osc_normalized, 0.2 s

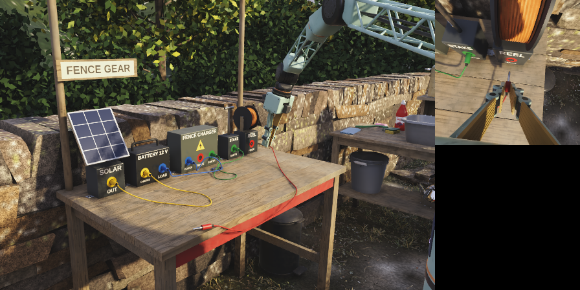R 1007 -516 77, 26 2 -97, 0 -100 -2, 13. Base. Camera -50 941 514, 67 -70 -25, -72 -69 1

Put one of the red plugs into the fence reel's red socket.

[0.093, -0.004, -0.031, 0.000, 0.000, 0.000, 1.00, 0.000, 0.000, 0.000]
